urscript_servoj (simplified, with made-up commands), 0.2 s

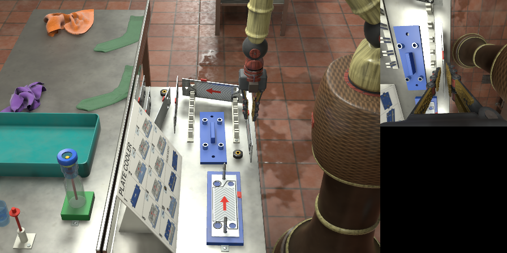R joints 3 40 1 136 -3 3 -96, 420 -20 969, 0 0 -100, -100 -10 0, 15. Torso joints 417. Base. Camera 467 1456 2160, 9 -76 -65, -99 -10 -1
servoj([0.0525, 0.7027, 0.0200, 2.3671, -0.0521, 0.0506, -1.6701])
rq_move(226)
set_torso([0.417])
set_base([0.000, 0.000, 0.0000])

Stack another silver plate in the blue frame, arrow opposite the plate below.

servoj([0.0561, 0.7504, 0.0366, 2.3410, 0.0052, 0.0102, -1.7251])
